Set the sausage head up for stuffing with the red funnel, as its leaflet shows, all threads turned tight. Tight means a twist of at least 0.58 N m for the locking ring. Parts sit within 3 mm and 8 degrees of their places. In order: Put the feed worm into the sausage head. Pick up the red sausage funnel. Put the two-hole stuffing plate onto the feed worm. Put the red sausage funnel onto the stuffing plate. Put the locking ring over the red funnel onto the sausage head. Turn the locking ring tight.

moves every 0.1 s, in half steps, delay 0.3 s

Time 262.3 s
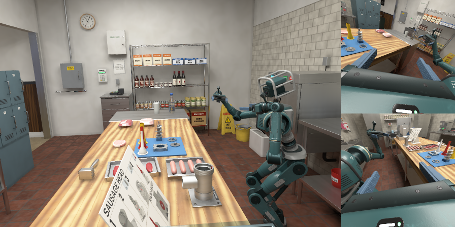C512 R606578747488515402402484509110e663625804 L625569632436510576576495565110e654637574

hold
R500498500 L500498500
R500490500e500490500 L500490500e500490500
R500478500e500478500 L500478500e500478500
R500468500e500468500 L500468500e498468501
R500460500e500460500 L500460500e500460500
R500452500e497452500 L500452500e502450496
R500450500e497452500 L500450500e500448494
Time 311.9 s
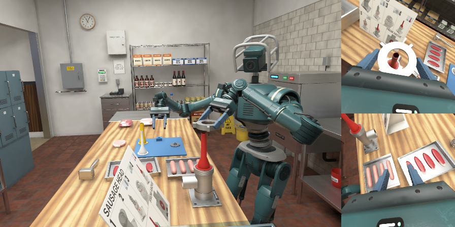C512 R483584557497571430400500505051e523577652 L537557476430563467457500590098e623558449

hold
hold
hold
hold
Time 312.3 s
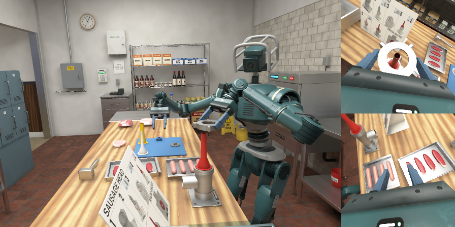C512 R483584556497571429400500504051e523577651 L537557476430563466457500590098e623558448

hold
L492504497
L482514492
L477532489
L478550490
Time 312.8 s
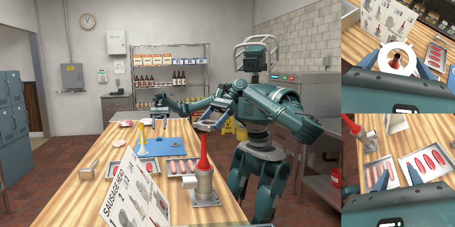C512 R483584556497571429400500504051e523577651 L536557475430563466456500590098e623558448

L486566493
L496578498
L501578502
L503570500
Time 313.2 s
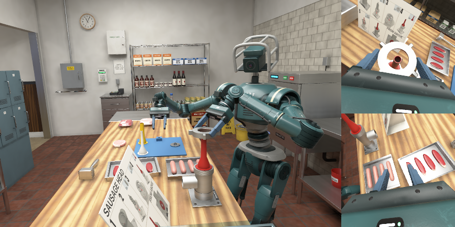C512 R483584556497571430400500504051e523577651 L532568473430563466456500590098e624563449

L503550500
L501532502
L501514502
hold
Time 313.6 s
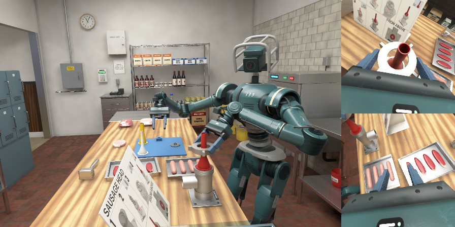C512 R483584556497571430400500504051e523577651 L532583473430563466456500590098e628569449

hold
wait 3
L501514502
L501534502
L501550502
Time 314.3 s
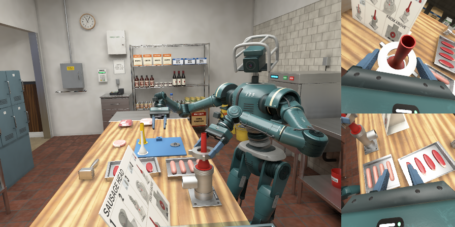C512 R483584556497571429400500504051e523577651 L532585473430563466456500590098e629570449

L502556499
L500546500
L501528502501502502500
L501516502
